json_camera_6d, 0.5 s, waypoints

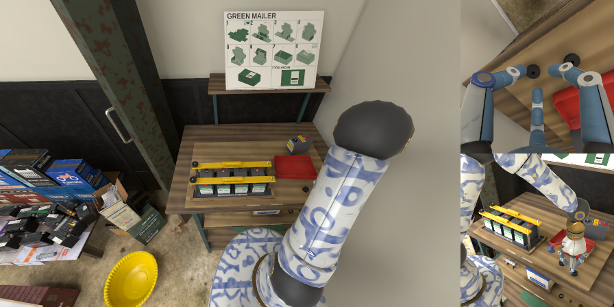R 407 152 715, -1 68 73, -49 -64 59, 36, tips 0 -26 147, 23 13 147, -23 13 147. Base. Camera 1549, 0 -67 -74
{"arm": {"position": [0.407, 0.152, 0.715], "rotation": [-0.873, 0.350, -0.340, -0.488, -0.644, 0.590], "gripper": 0.036, "thumb": [0.000, -0.026, 0.147], "index": [0.023, 0.013, 0.147], "middle": [-0.023, 0.013, 0.147]}, "base": [0.000, 0.000, 0.000]}

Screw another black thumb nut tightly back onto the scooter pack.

{"arm": {"position": [0.416, 0.160, 0.723], "rotation": [-0.870, 0.362, -0.335, -0.493, -0.644, 0.585], "gripper": 0.036, "thumb": [0.000, -0.026, 0.147], "index": [0.023, 0.013, 0.146], "middle": [-0.023, 0.014, 0.146]}, "base": [0.000, 0.000, 0.000]}
